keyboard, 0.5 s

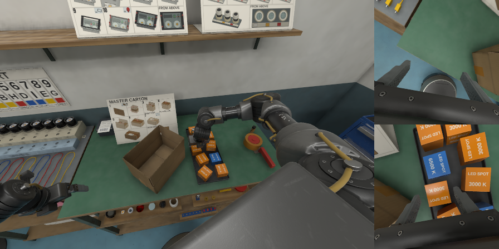R 58 677 500, -6 94 34, 99 0 17, 72. L -447 558 167, -6 94 32, 88 -10 46, 110. Base. Head -29 45. Camera 760, 0 71 70, 100 0 0

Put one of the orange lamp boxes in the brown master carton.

R> f41 w1
